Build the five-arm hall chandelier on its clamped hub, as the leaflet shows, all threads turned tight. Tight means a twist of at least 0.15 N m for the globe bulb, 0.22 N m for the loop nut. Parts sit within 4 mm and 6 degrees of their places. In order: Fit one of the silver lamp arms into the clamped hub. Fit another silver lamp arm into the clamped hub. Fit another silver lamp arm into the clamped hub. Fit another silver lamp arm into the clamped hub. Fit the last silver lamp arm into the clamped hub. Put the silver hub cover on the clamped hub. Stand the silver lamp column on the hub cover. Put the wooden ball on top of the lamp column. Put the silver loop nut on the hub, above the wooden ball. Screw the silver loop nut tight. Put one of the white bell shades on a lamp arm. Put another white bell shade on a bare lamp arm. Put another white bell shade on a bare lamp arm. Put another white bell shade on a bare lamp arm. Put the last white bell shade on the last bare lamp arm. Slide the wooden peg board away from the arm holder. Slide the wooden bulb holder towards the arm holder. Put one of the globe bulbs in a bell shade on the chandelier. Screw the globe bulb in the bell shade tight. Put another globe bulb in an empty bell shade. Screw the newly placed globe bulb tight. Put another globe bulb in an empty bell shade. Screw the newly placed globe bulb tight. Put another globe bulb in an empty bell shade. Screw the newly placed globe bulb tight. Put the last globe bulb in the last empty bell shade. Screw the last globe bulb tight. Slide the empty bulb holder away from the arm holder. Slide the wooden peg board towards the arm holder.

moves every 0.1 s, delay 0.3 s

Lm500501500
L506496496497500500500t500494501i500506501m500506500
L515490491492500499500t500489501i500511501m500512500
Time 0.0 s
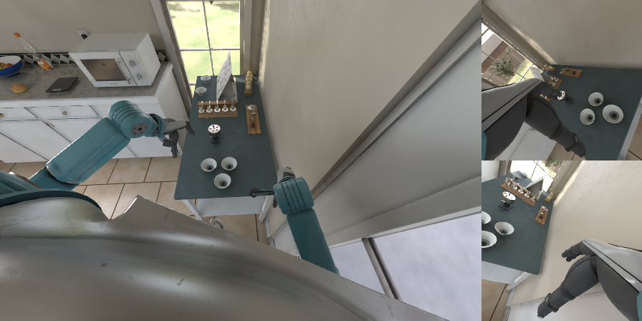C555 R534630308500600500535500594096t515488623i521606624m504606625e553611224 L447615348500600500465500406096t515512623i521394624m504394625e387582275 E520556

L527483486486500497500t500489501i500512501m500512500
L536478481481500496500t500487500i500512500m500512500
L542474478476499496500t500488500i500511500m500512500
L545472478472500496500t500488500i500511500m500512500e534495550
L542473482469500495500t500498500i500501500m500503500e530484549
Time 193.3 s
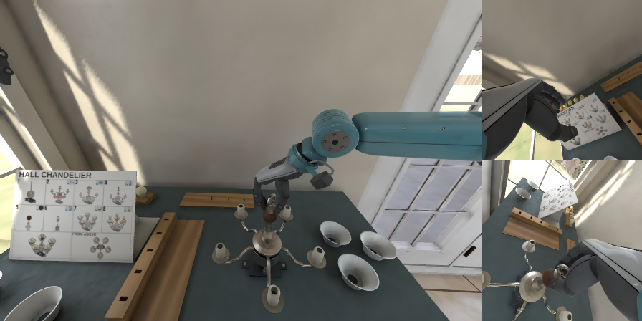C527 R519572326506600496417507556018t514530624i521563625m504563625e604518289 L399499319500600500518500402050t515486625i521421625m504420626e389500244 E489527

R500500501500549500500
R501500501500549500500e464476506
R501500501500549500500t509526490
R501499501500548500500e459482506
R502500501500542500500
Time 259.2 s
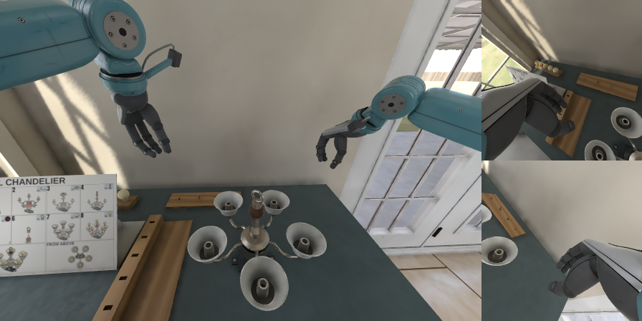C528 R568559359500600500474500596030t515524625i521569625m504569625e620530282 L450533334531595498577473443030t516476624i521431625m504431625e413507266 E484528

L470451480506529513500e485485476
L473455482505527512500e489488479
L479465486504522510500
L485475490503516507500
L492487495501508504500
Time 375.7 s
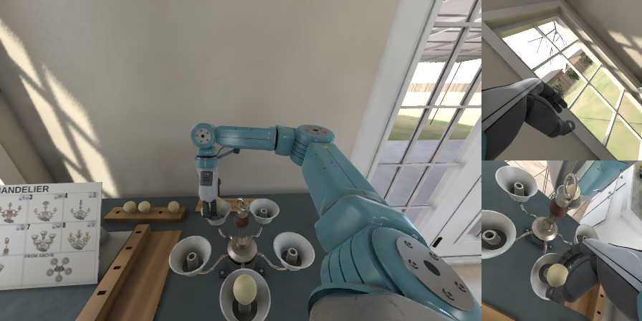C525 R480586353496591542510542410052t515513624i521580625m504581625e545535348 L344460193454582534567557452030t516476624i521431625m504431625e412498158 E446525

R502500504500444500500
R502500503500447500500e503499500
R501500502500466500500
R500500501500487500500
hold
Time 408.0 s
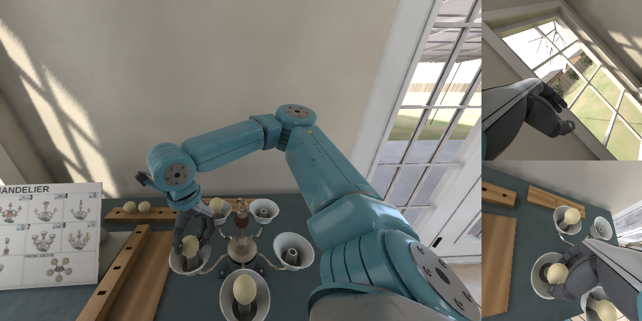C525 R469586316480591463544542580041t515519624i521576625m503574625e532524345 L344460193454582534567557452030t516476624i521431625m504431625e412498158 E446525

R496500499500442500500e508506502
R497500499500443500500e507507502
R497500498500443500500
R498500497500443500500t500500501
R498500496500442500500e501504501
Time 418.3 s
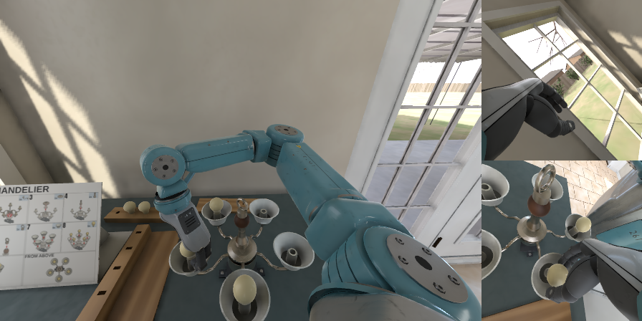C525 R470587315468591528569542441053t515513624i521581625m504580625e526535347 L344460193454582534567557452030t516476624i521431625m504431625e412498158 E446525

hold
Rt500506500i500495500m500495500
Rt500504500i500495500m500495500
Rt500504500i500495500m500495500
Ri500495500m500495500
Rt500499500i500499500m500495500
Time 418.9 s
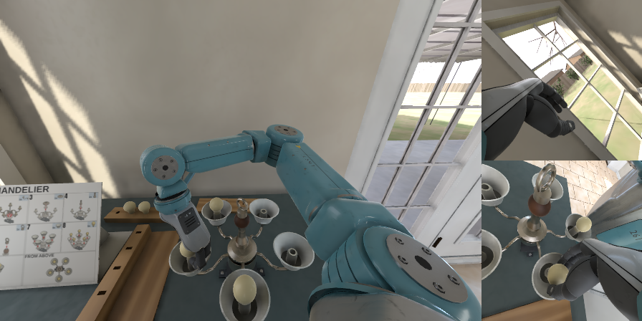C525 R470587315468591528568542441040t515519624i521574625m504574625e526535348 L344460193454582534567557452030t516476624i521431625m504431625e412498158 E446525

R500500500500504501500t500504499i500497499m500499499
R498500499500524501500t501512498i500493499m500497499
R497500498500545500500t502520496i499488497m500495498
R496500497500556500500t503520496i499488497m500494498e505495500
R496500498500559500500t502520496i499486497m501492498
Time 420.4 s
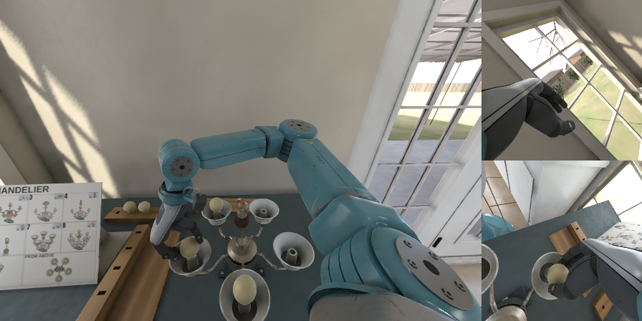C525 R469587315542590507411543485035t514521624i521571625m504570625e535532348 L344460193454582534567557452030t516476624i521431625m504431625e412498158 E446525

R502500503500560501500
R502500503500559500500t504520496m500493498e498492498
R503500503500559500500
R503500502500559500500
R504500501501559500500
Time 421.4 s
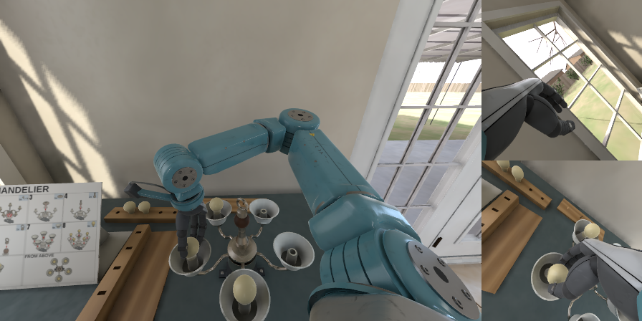C525 R469587316478590463544543579035t515521624i521571625m504570625e533525346 L344460193454582534567557452030t516476624i521431625m504431625e412498158 E446525

hold
hold
Rt503515497i499490498m500495499
Rt501505499i500497499m500498499
R500500500500501500500t500499500i500501500m500501500
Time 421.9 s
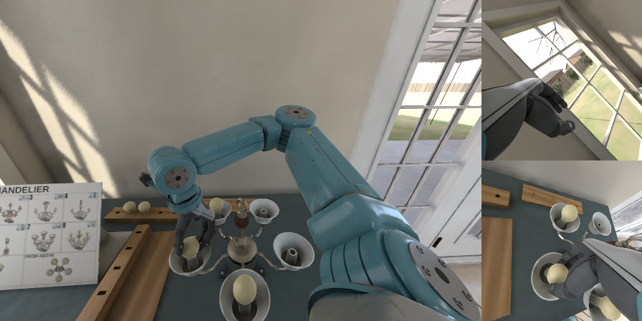C525 R470588316472591469560542568035t515521624i521572626m504570625e531524345 L344460193454582534567557452030t516476624i521431625m504431625e412498158 E446525

R499500500500498500500t499499500i500501500m500501500
R498500501500480500500t500498500i500502500m500502500
R497500501500461500500t500498500i500502500m500502500
R497500501500453500500t500495500i500505500m500507500
R497499501500452500500t500494500i500506500m500510499e507504501
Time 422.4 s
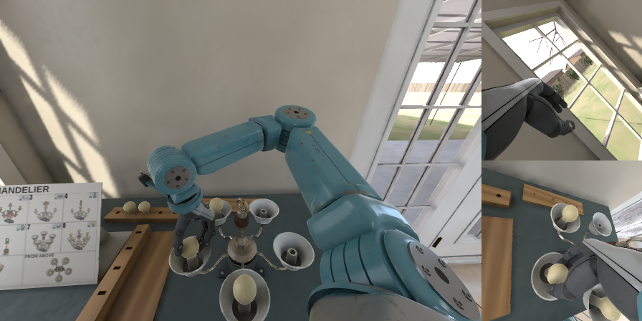C525 R469588316478591464547542578040t515519624i521574626m504573626e531524345 L344460193454582534567557452030t516476624i521431625m504431625e412498158 E446525

R497500501500451500500m500507500
R496500500500451500500m500503500
R496500499500451500500t500499500e505504501
R497500498500451500500e505503501
R498500497500452500500
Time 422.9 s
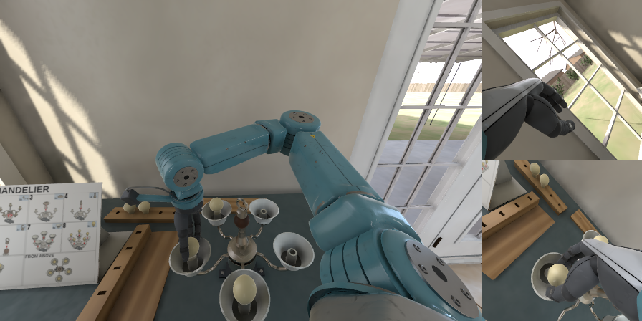C525 R469588316511591459477542588053t515513624i521580626m504582625e535528347 L344460193454582534567557452030t516476624i521431625m504431625e412498158 E446525

R498500497500455500500
R499500499500471500500
R500500500500489501500
hold
R500500500500500500500
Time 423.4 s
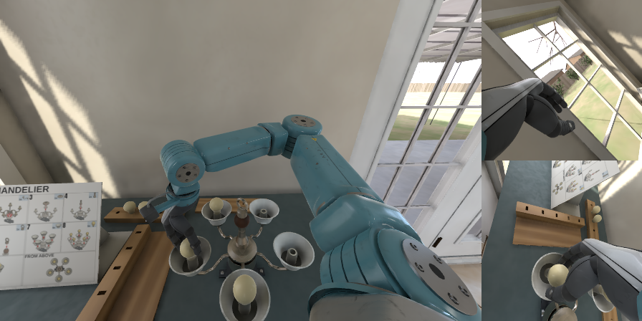C525 R469587316537591479422542546053t515512624i521580626m504581626e536530347 L344460193454582534567557452030t516476624i521431625m504431625e412498158 E446525

hold
hold
R501500500t500505500i500495500m500495500
R501500500500501500500
Rt500505500i500495500m500495500
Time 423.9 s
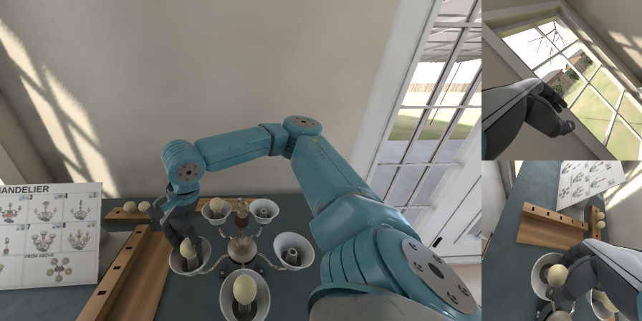C525 R469587316536591479422542546053t515513624i521580626m504581626e537530347 L344460193454582534567557452030t516476624i521431625m504431625e412498158 E446525

Rt500504500i500494500m500495500
Rt500504500i500494500m500495500
Rt500504500i500494500m500494500
Rt500501500i500499500m500494500
Ri500498500m500499500
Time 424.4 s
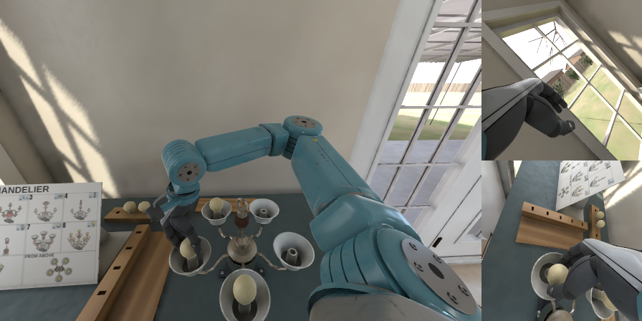C525 R469587316536591479422542546040t515518625i521573626m504574626e537530347 L344460193454582534567557452030t516476624i521431625m504431625e412498158 E446525

Rt501509499i499493499m500498499
R501500500500503499500t501517497i499488497m500496498
R501500501500519500500
R502500502500535500500t501517496i499487497m501493498e501494499
R503500502500538500500
R502499502500534500500
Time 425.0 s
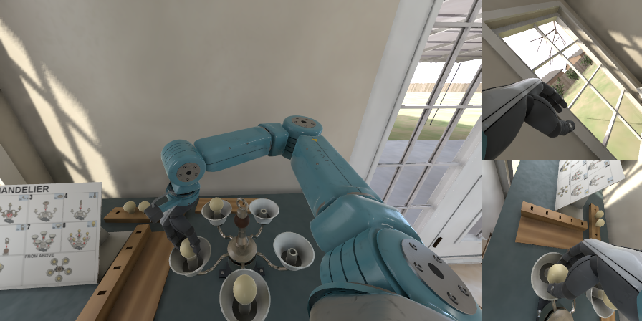C525 R469587316534591475428542554036t514520625i521571626m504571625e537530347 L344460193454582534567557452030t516476624i521431625m504431625e412498158 E446525

R502500502500532500500t502517496i499486497m500493498
R503500501500532500500t503519496i499485496
R503500501501531500500t505522495i499484496m500492498e496493498
R503499501501531500500
R504499500500532499500t508522495
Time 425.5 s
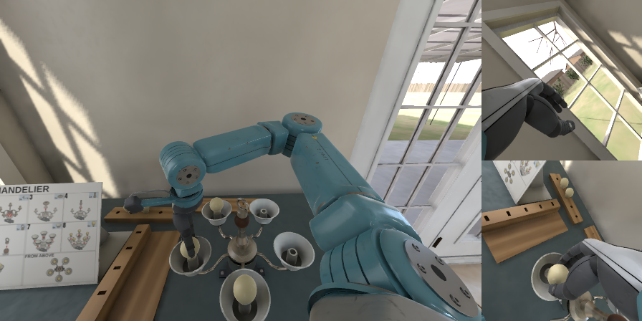C525 R469587316512590459473543586035t512521624i522571626m504571625e536528347 L344460193454582534567557452030t516476624i521431625m504431625e412498158 E446525

R504500500500530499500
R502500500500519499500
Rt511522495
R500499500500502500500
Rt513522495
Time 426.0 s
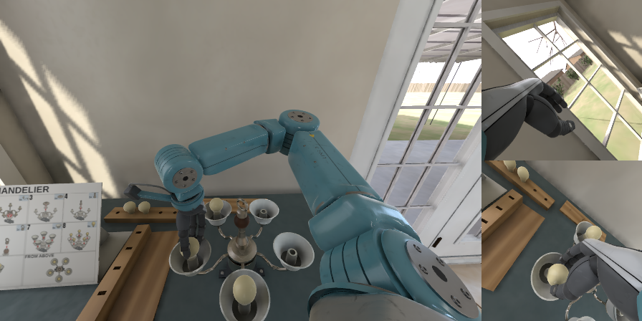C525 R469588316492591459517542589034t510521624i522571626m504570625e533526346 L344460193454582534567557452030t516476624i521431625m504431625e412499158 E446525

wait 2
Rt514521495i498483495
Rt511516497i498487497m500494498
R499499499t503505499i499496499m500498499
R499499499500502499500t499500500i500501500m500501500
Rt499499500i500501500m500501500
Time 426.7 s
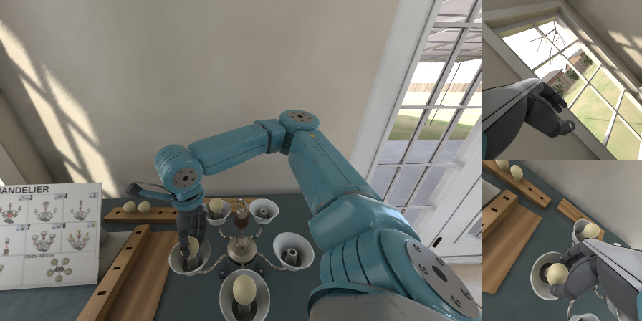C525 R469588316491591459518542589034t511522624i523571626m504570625e534526346 L344460193454582534567557452030t516476624i521431625m504431625e412499158 E446525

Rt500498500i500501500m500501500
Rt501497500i500501500m500502500
Rt502494500i500506499m500506499
Rt503491500i499510499m500511499
Rt504494500i498508499m500508499
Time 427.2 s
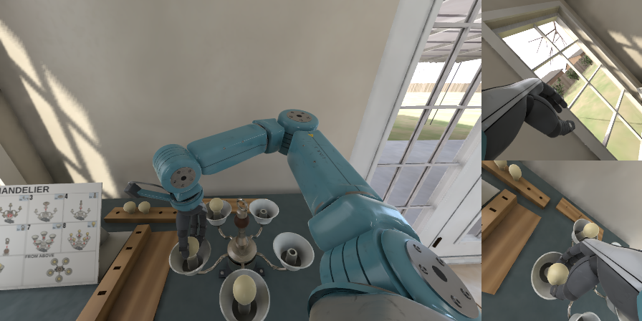C525 R469588316491591459520542589039t510520624i523574626m504573626e533526346 L344460193454582534567557452030t516476624i521431625m504431625e412499158 E446525

Ri498504500m500504500
Ri499500500
R500496500t501496500i500503500m500503500
R500487500t501493500i500506500m500506500
R500479500
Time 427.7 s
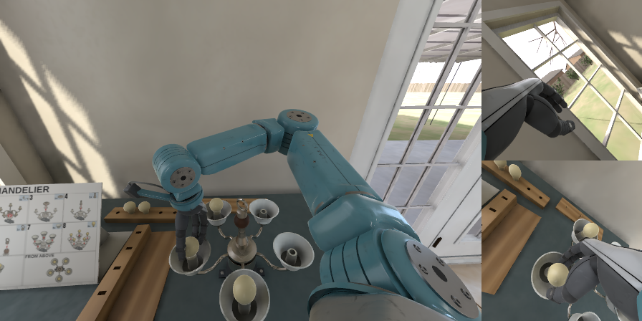C525 R469587316491591459520542588055t514512624i521583625m504582625e533526346 L344460193454582534567557452030t516476624i521431625m504431625e412499158 E446525

R500475500
R499477505i500501500
R497482515
R495490529e508499500
R492500543e508503501
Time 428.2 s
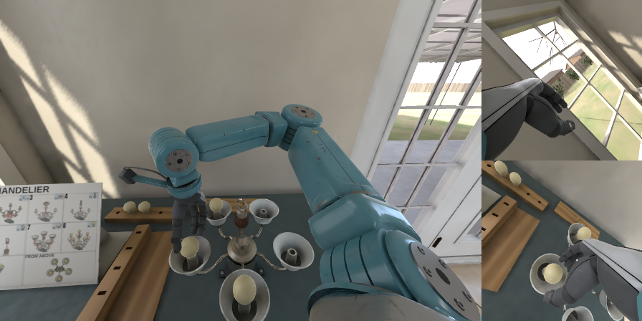C525 R469577318491591459520542589067t515506624i521589625m504588625e534523345 L344460193454582534567557452030t516476624i521431625m504431625e412499158 E446525

R490506550e505509503
R490508549e502509503
R492507542e500506502
R495505531e499506502
R496504520e497504501
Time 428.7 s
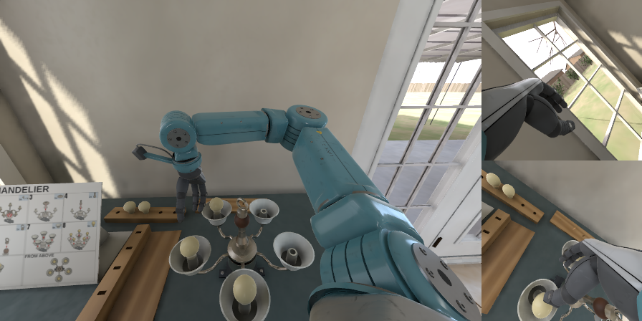C525 R465577338492590458520543588068t515506624i521589625m504588625e537525346 L344460193454582534567557452030t516476624i521431625m504431625e412498158 E446525

R498502510
hold
hold
R500500499
B501501501
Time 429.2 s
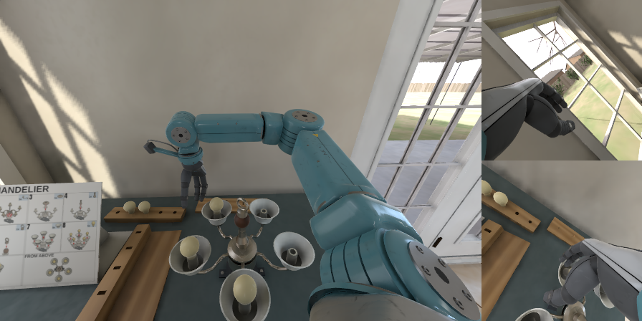C525 R464578347492591458520542588068t515506624i521589625m504588625e536526346 L344460193454582534567557452030t516476624i521431625m504431625e413498158 E446525

B505506510
B512516526
B519528543
B525536554
B526538557
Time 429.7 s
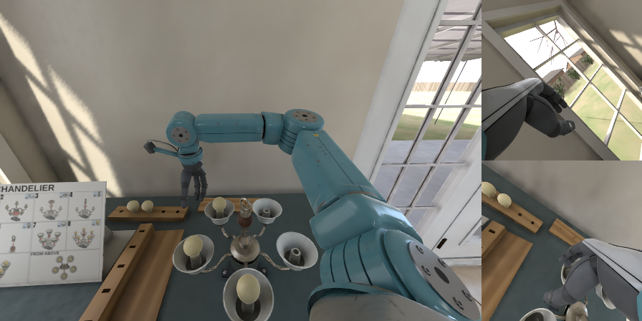C525 R463578347491590458520543588068t515506624i521589625m504588625e539526346 L345459193453582533566557452030t516476624i521431625m504431625e412498160 E445525

B523534552
B517525538
B509512519
hold
hold
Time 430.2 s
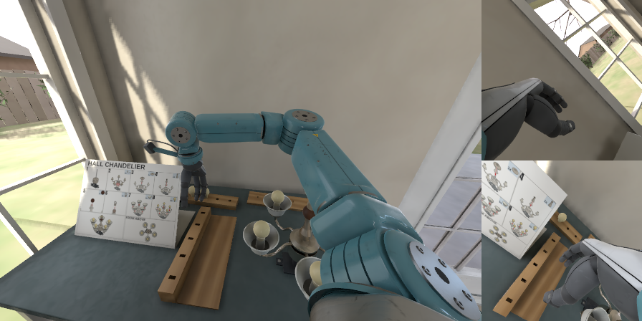C525 R464578347492591459520542589068t515506624i521589625m504588625e539526347 L344460193454582534567557453030t516476624i521431625m504431625e414498160 E446525

hold
hold
hold
hold
R507503511502496499500
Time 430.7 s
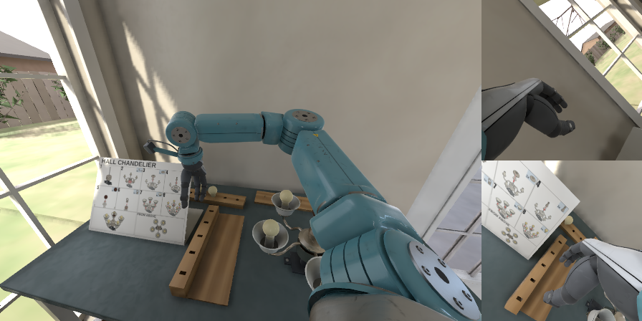C525 R464578347491591459520542588068t515506624i521589625m504588625e536526346 L344460193454582534567557452030t516476624i521431625m504431625e413498158 E446525

R513505522505492497500
R520508534508488495500
R525510543510486494500
R529512548511484494500e522510501
R531512550512483494500e524510500
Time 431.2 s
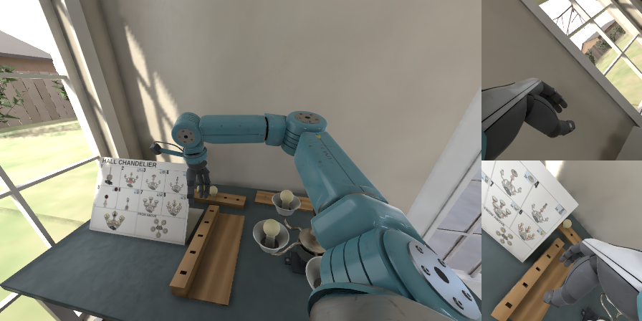C525 R469580356499593464512536593068t515506624i521589625m504588625e540528347 L344460193454582534567557452030t516476624i521431625m504431625e412498158 E446525

R531512550512482493500e524510499
R529513551513481493500e522512499
R522516552514479492500e516511499
R513518553515478493500
R495520551512477501500
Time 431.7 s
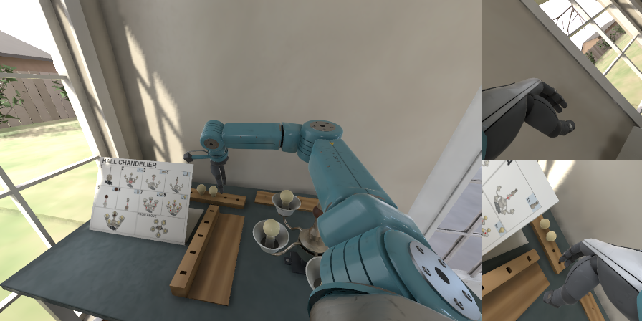C525 R485587383518597487485516598068t515506624i521589625m504588625e552534347 L344460193454582534567557452030t516476624i521431625m504431625e412498158 E446525

R477521547508476509500
R461520538504478513500
R450518529502480515500
R444517523501482516500e463509504
R443516520501483515500
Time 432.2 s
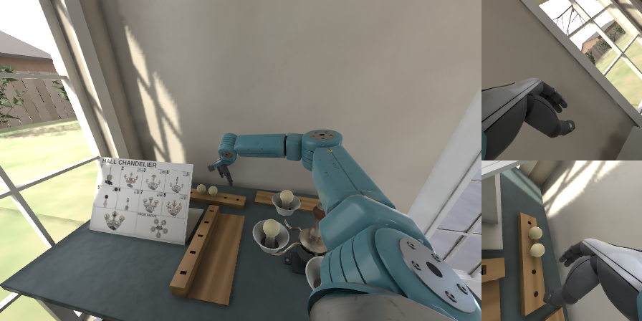C525 R480597409514598512447497585068t515506624i521589625m504588625e550539348 L344460193454582534567557452030t516476624i521431625m504431625e412498158 E446525

R448514518501485513500
R456514514500488512500
R473517508500493508500
R488520503
R496514500
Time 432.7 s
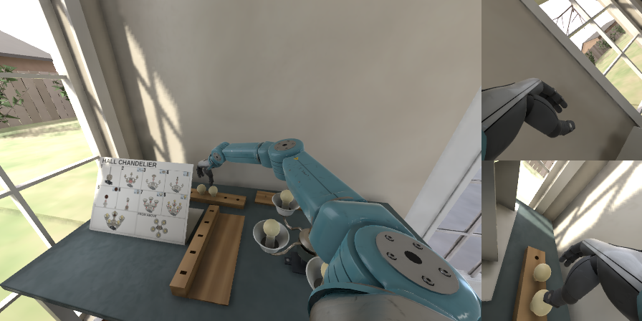C525 R453605420487598513428482566068t515506624i521589625m504588625e528549349 L344460193454582534567557452030t516476624i521431625m504431625e413498158 E446525

hold
hold
R500500500
hold
hold
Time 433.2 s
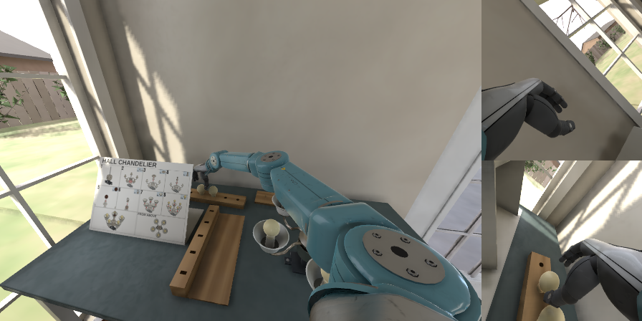C525 R450611420484598513427480565068t515505624i521589625m504588625e524554348 L344460193454582534567557452030t516476624i521431625m504431625e412498158 E446525

hold
R499506501t500507500i500495500m500495500
R499511501
R500514501i500495500m500495500
R501513501501500500500t500505500i500495500m500495500
R500512501t500505500i500495500m500495500
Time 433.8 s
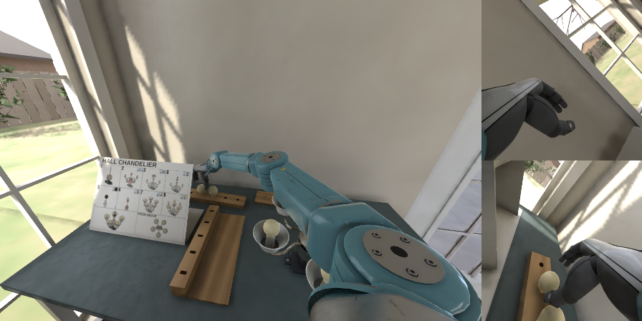C525 R450613421484598513427480565060t515510624i521585625m504585625e522555347 L344460193454582534567557452030t516476624i521431625m504431625e412498158 E446525

R500512500i500495500m500495500
R500508500t500504500i500495500m500495500
Rt500503500i500495500m500495500
Rt500503500i500495500m500495500
Rt500503500i500495500m500495500
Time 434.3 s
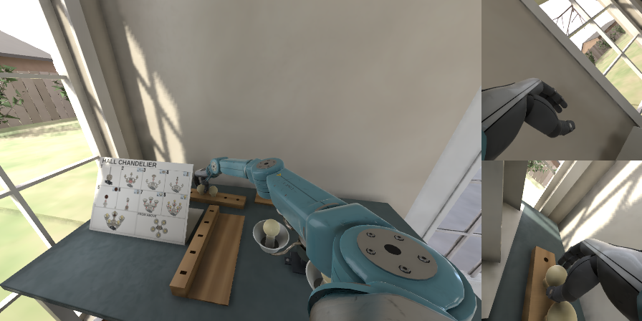C525 R450619421484598514427479565047t515516624i521578625m504578625e521559346 L344460193454582534567557452030t516476624i521431625m504431625e413498158 E446525

Rt500503500i500495500m500495500
Rt500499500i500499500m500495500
Rt500505500i500497500m500499500
Rt501513498i500493498m500499499
Rt501519497i500490498m500497499
hold
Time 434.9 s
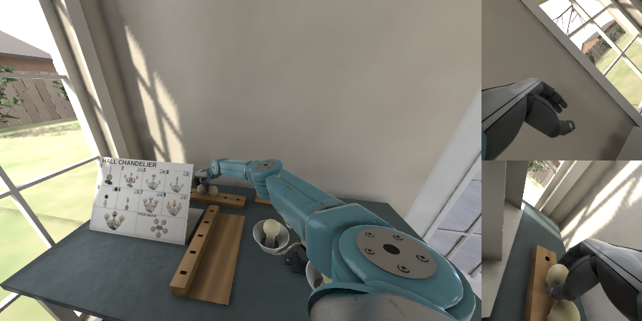C525 R450619421484598514427479565040t515517624i521573626m504571625e520559346 L344460193454582534567557452030t516476624i521431625m504431625e412498158 E446525

Rt501517497i499488498m501493499
Rm501493498
hold
R500499500
hold
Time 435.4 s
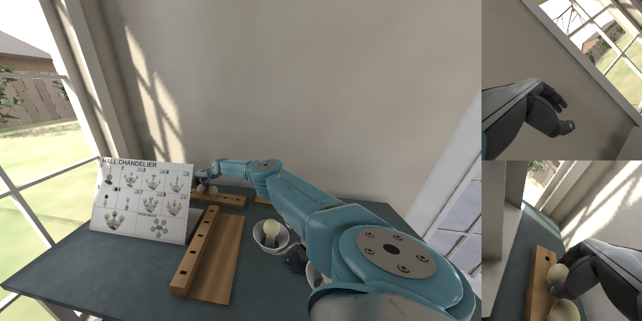C525 R450619421484598514427479565037t515520624i521572626m504572626e520559346 L344460193454582534567557452030t516476624i521431625m504431625e412498158 E446525

hold
hold
R501490500
R501479500
R500471499500499500500
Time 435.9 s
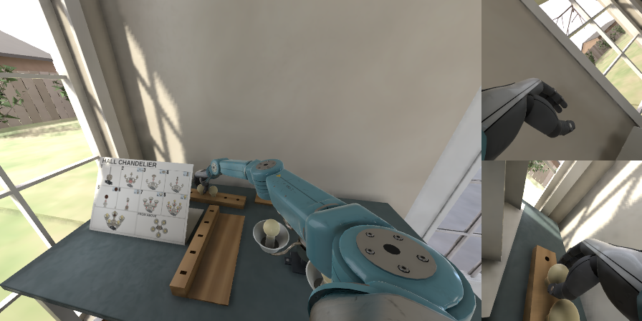C525 R450619421484598514427479565037t515520624i521572626m504572625e521559346 L344460193454582534567557452030t516476624i521431625m504431625e412498158 E446525

R500468496500496500500e510480504
R502461490500490500500
R504454483500485500500
R505448479500481500500
R505444477500479500500
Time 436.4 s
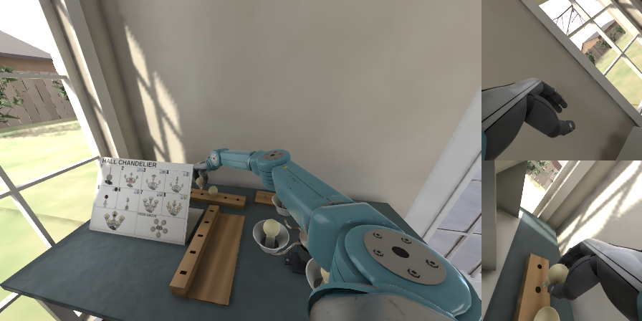C525 R451601418483598512421479557037t515520624i521572626m504572625e527550348 L344460193454582534567557452030t516476624i521431625m504431625e412498158 E446525

R505442477501478500500
R506442476501478500500e506479500
R505443476500478500500e499478497
R505443475500478500500
R506447469500476500500
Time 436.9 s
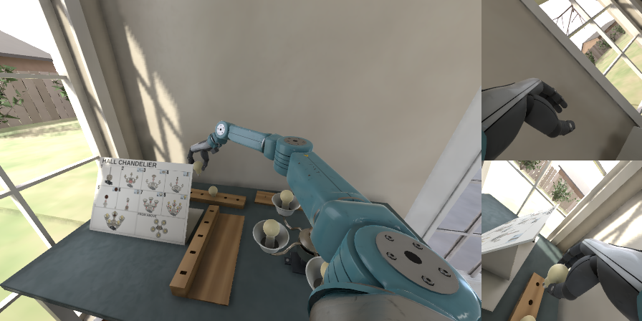C525 R453575407480598508406478527037t515520624i521572626m504572625e536541349 L344460193454582534567557452030t516476624i521431625m504431625e412498158 E446525

R507455464500474500500
R508470463500471500500
R507485463500468500500
R507498462499467499500
R507506460498466499500
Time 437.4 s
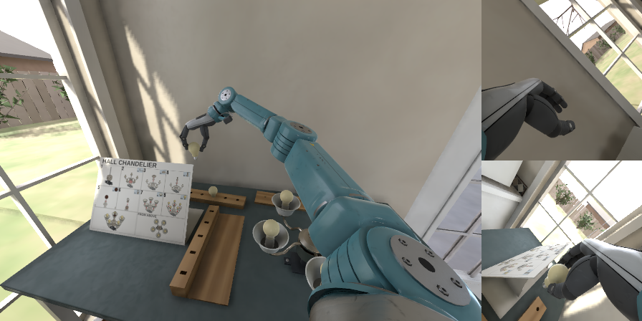C525 R457550391478597499404478483037t515520624i521572626m504572625e533532348 L344460193454582534567557452030t516476624i521431625m504431625e412498158 E446525

R508513458498466499500e495506500
R508518456499466499500e500507501
R508519456499467499500
R507518459498469499500
R505517468498476499500
